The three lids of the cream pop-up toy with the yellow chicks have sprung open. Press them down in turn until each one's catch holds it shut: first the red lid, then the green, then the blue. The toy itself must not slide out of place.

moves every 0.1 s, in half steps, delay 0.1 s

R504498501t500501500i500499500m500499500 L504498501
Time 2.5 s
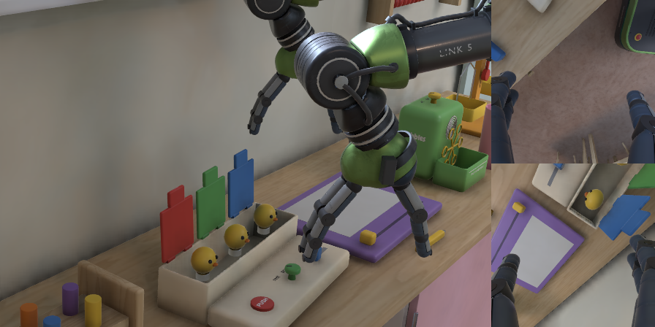C523 R524618586500600500401500484126t500425646i512574647m488574647e587532596 L542618477500600500599500516126t500575645i512426647m488426647e605532487

R495488476503500510500t500509500i500491500m500491500
R479472439507502523500t500512500i500488500m500488500
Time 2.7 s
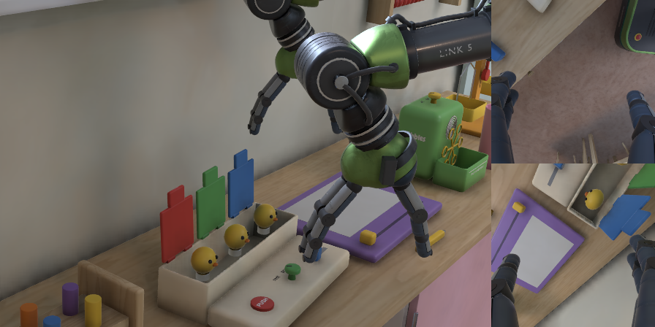C523 R524618585499600501401499484126t500427646i512571647m488571647e588532595 L542618477500600500599500516126t500575645i512426647m488426647e605532487

R468460409511506534500t500511500i500489500m500489500
R466458397510510541500t500510499i500490499m500490499 L504496499
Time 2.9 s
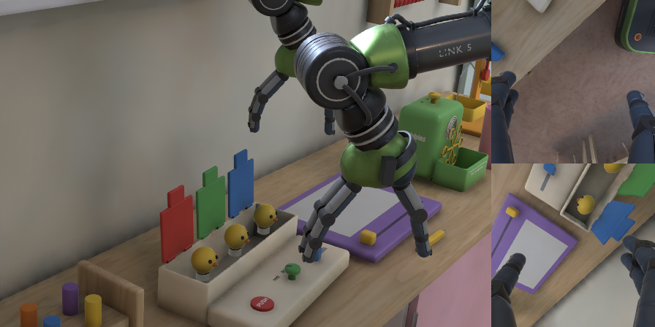C523 R520615577489599504402490485109t500436646i512562647m488562647e591535592 L542618477500600500599500516126t500575645i512426647m488426647e605532487

R469462401507516542500t500511500i500489500m500489500
R476468407504518541500t500511500i500489500m500489500
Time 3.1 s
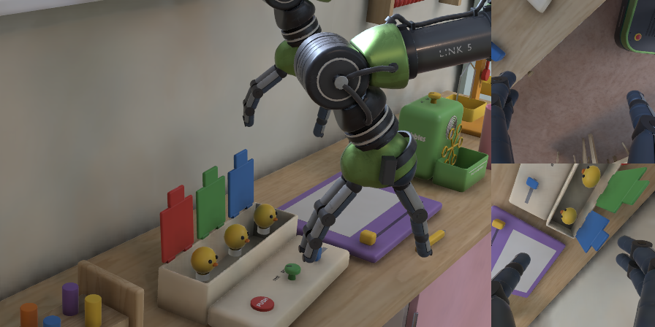C523 R517611568477597508403477489098t500442646i512556647m488556647e594536588 L542618477500600500599500516126t500575645i512426647m488426647e605532487

R478474415500522540500t500512500i500488500m500488500
R484480419497524539500t500511500i500489500m500489500
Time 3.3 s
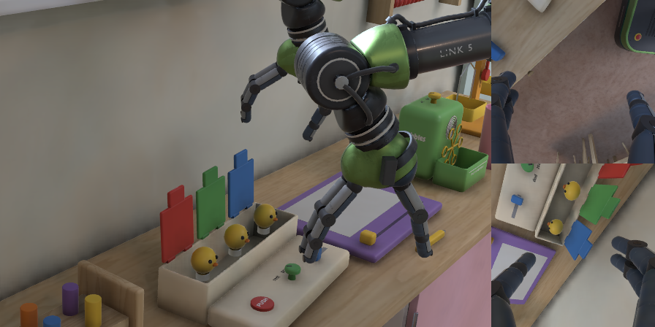C523 R514609560465593510406466495084t500449646i512550647m488550647e597538585 L542618476500600500599500516126t500575645i512426647m488426647e605532487

R488484426495526537500t500511500i500489500m500489500
R493488431492526536500t500511500i500488500m500488500
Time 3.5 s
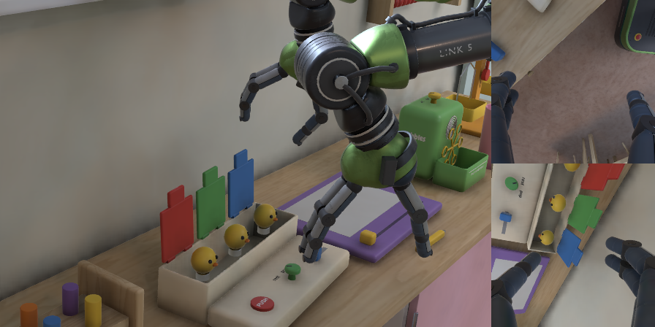C523 R512607553456589513411455503071t500455646i512543647m488543647e600539582 L542618477500600500599500516126t500575645i512426647m488426647e605532487

R498494438489528533500t500512500i500488500m500488500
R499496442487530531500t500512500i500488500m500488500
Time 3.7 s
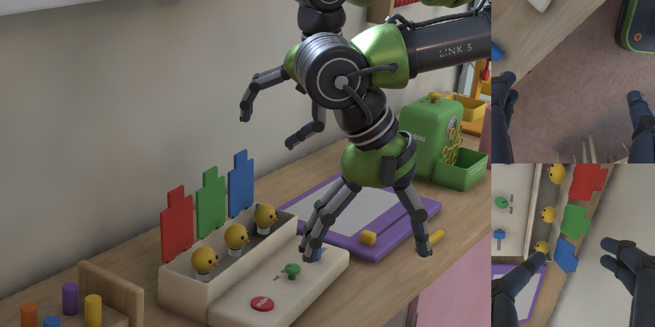C523 R511606547448584515417446511057t500462646i512536647m488536647e603541581 L542618477500600500599500516126t500575645i512426647m488426647e605532487

R503498449485532527500t500512500i500488500m500488500
R505498456483532526500t500512500i500488500m500488500
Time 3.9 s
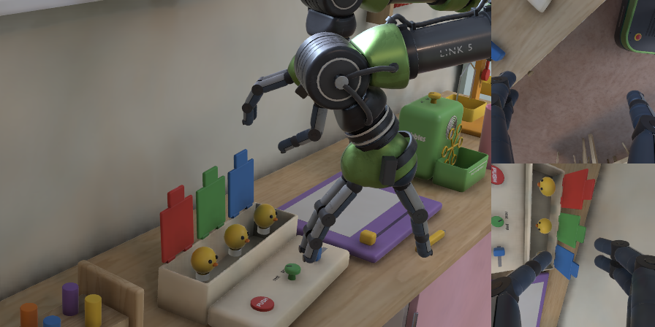C523 R511606542442580517423440522044t500469646i512530647m488530647e605542579 L542618476500600500599500516126t500575645i512426647m488426647e605532487

R507498462480532525500t500506499i500495499m500495499
R509498468480532523500t500516494i500487496m500487496
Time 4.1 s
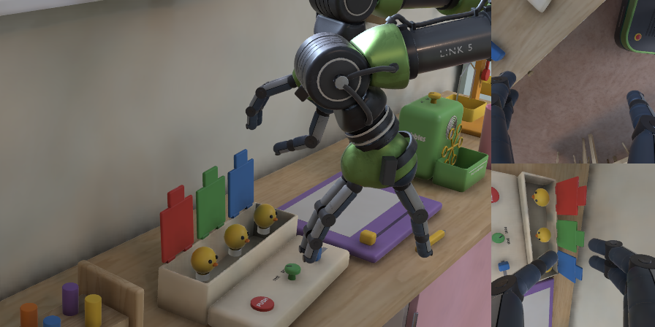C523 R511606538438576519431436533032t500475646i512524647m488524647e608543579 L542618476500600500599500516126t500575645i512426647m488426647e605532487

R511498474479534519500t500505499i500496499m500496499
R512498478476534518500t500514495i500489497m500489497
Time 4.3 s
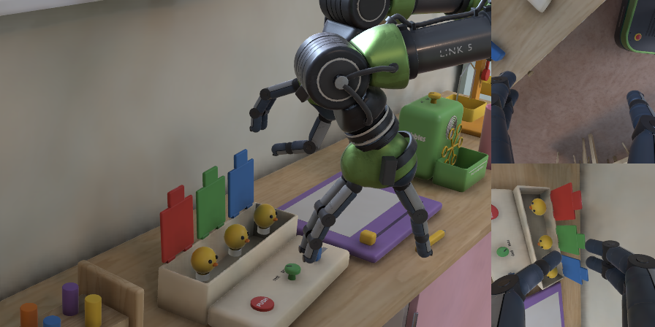C523 R512606536435573521439434544018t500483643i512518645m488518645e610544579 L542618476500600500599500516126t500575645i512426647m488426647e605532487

R513498481476534516500t500495503i500503502m500503502
R512498484475534514500i500503502m500503502
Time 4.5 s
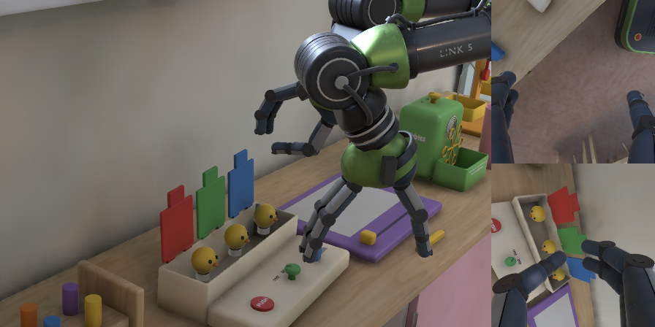C523 R513606534434572522448435555013t500486642i512516644m488516644e612546579 L542618476500600500599500516126t500575645i512426647m488426647e605532487

R513498488474534512500
R514498490474534512500
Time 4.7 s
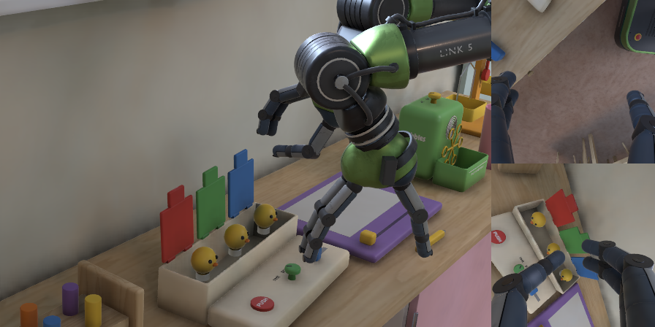C523 R514606532434571524457438565024t500479645i512520647m488520647e614547580 L542618476500600500599500516126t500575645i512426647m488426647e605531487

R515496493472534511500
R515498495471534509500
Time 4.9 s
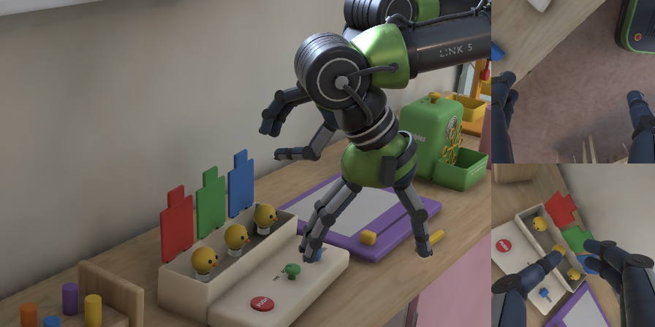C523 R515606532434571526467442574025t500478646i512520647m488520647e617548581 L542618476500600500599500516126t500575645i512426647m488426647e605531487

R515496495471534507500
R515500495471532507500
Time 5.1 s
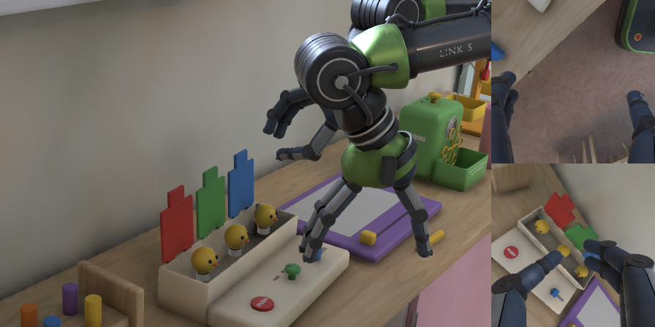C523 R516606531435572526476449582025t500478646i512520647m488520647e618549582 L542618476500600500599500516126t500575645i512426647m488426647e605531487

R513500496470532505500
R514502498470532505500
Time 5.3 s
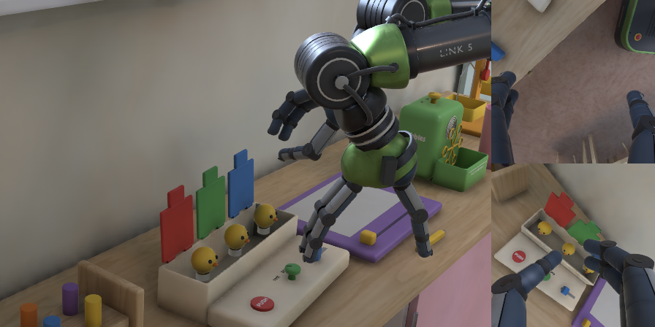C523 R517606530437573526486456589025t500478646i512520647m488520647e620550583 L542618476500600500599500516126t500575645i512426647m488426647e605531487

R514500498468532504500
R516500497468530504500
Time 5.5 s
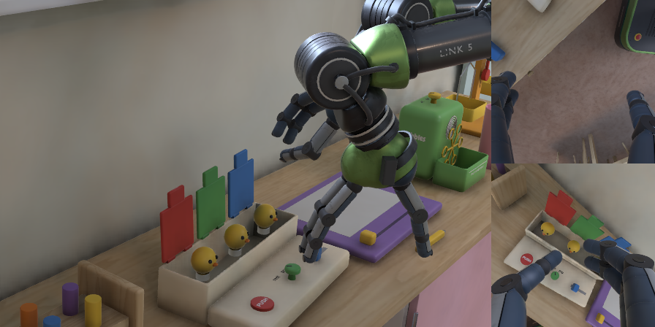C523 R518606530438575525496465594025t500478646i512520647m488520647e622551584 L542618476500600500599500516126t500575645i512426647m488426647e605531487

R516502497467530502500
R515502495466528500500
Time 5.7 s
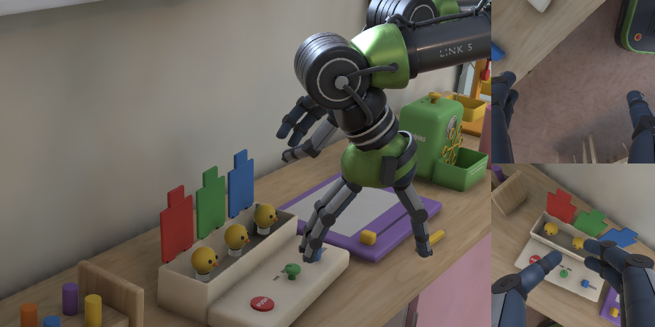C523 R520606530440577523505475597025t500478646i512520647m488520647e624552585 L542618476500600500599500516126t500575645i512426647m488426647e605531487

R513500494465528500500
R513500494465528500500
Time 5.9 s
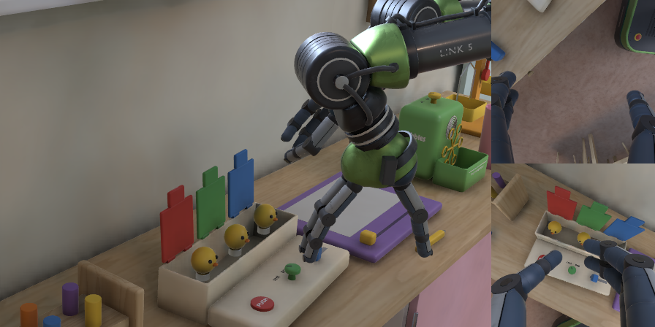C523 R521607529442579520514485598025t500478646i512520647m488520647e625553586 L542618476500600500599500516126t500575645i512426647m488426647e605531487

R515498493465528500500
R514498491464526499500
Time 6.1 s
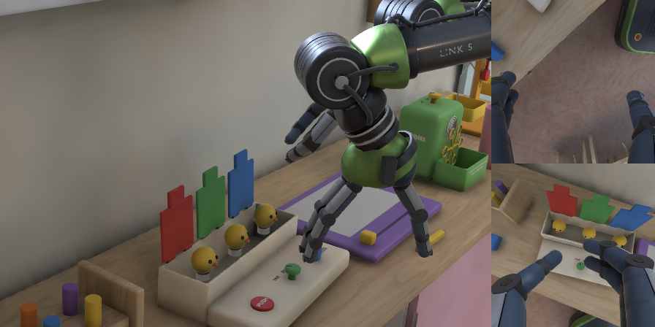C523 R522607528444581516523496597025t500478646i512520647m488520647e627553588 L542618476500600500599500516126t500575645i512426647m488426647e605531487

R512498492470520499500
hold
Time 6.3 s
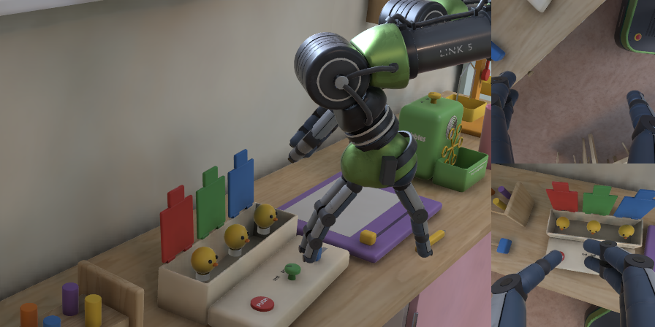C523 R523607527445583511529506595025t500478646i512520647m488520647e628554589 L542618476500600500599500516126t500575645i512426647m488426647e605531487

hold
hold
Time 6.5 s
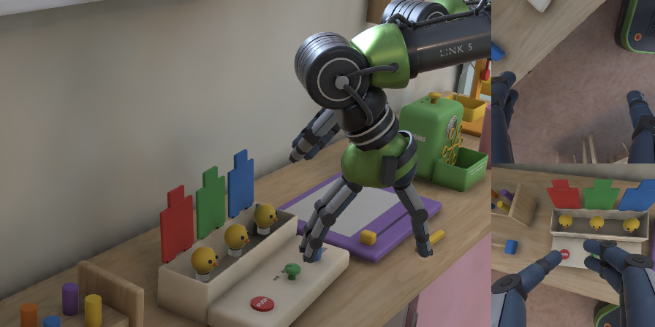C523 R523607527446583510531509595025t500478646i512520647m488520647e629554589 L542618477500600500599500516126t500575645i512426647m488426647e605531487

hold
hold
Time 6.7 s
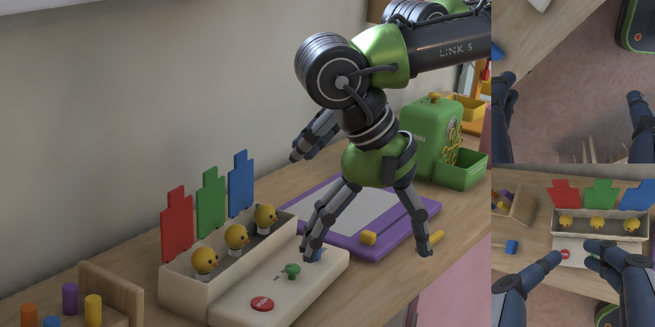C523 R523607527446583510531509595025t500478646i512520647m488520647e629554589 L542618476500600500599500516126t500575645i512426647m488426647e604531487

hold
R505496503
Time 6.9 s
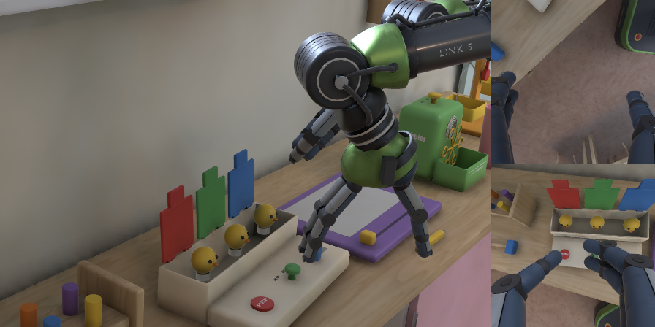C523 R523607527446583510531508595025t500478646i512520647m488520647e629554589 L542618476500600500599500516126t500575645i512426647m488426647e605531487

hold
hold
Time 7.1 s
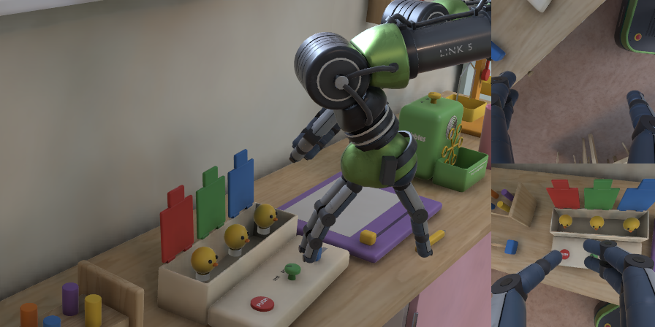C523 R524607527446583510531508595025t500478646i512520647m488520647e629554589 L542618476500600500599500516126t500575645i512426647m488426647e605531487

hold
hold
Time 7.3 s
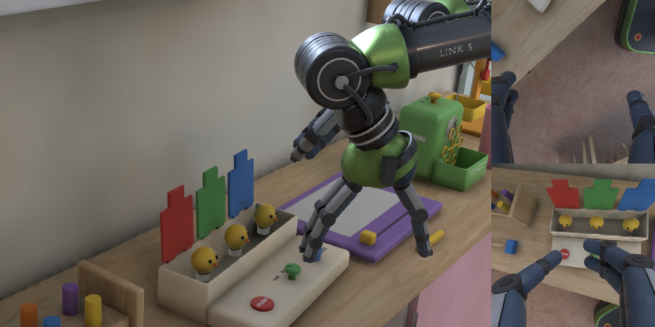C523 R524607527446583510531508595025t500478646i512520647m488520647e629554589 L542618476500600500599500516126t500575645i512426647m488426647e605531487

L502500501
Re498506499 L502506501e494502500
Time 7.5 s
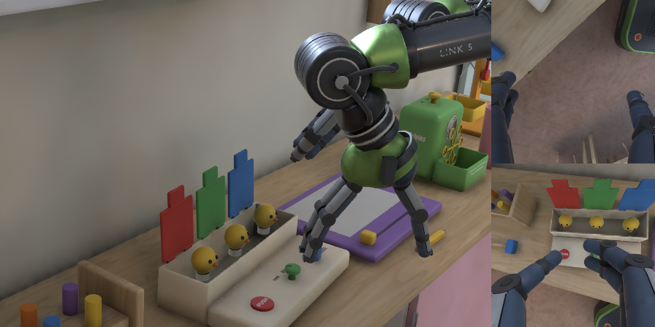C523 R524607527446583510531508595025t500478646i512520647m488520647e629554589 L542618476500600500599500516126t500575645i512426647m488426647e604531487

Re498514499 L502512501e496510499
Re498522499 L505518503e496518499
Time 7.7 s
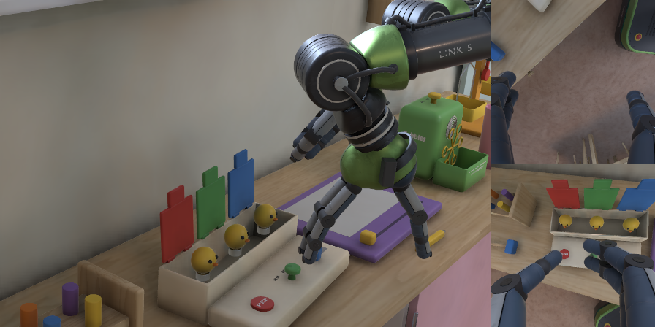C523 R524607527446583510531508595025t500478646i512520647m488520647e629555589 L542620476500600500599500516126t500575645i512426647m488426647e604532487

R502496501e498526499 L502522501e496522499
Re498530499 L502528501e496526499
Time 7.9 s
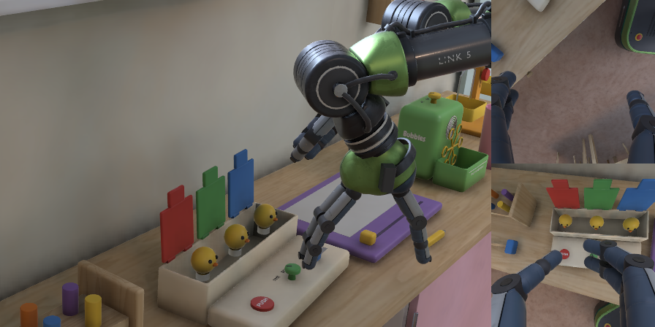C523 R524607527446583510531508595025t500478646i512520647m488520647e629558589 L542622477500600500599500516126t500575645i512426647m488426647e604535487

Re498536499 L502534501e496532499
Re495540497 L502538501e496536499
